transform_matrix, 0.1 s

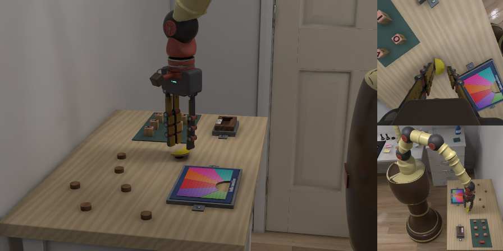R 565 -285 50, 0 0 -100, -85 52 0, 39. Base. Camera 330 1019 533, 16 -93 -32, -99 -16 -1
matrix: -0.522 -0.853 -0.004 0.565 -0.853 0.522 0.001 -0.285 0.002 0.004 -1.000 0.050; gripper: 0.039
base: 0.000 0.000 0.000

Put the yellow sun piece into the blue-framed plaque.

matrix: -0.522 -0.853 -0.005 0.565 -0.853 0.522 0.000 -0.286 0.002 0.004 -1.000 0.048
